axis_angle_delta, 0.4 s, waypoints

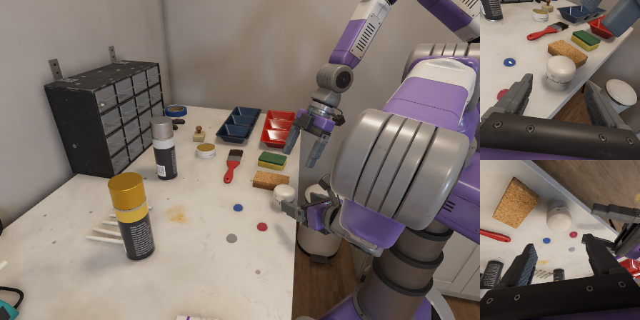R 277 230 897, -2 41 -91, -100 -6 0, 76. L 201 279 809, 91 -14 -38, -16 -99 0, 82. Camera -179 731 1267, 72 -48 -51, -54 -84 3

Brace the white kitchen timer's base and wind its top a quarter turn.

right position: 0.0 -1.1 4.4; rotation: -0.57 0.79 0.22 0.3
left position: -2.2 0.3 2.7; rotation: -0.51 -0.80 -0.30 0.2
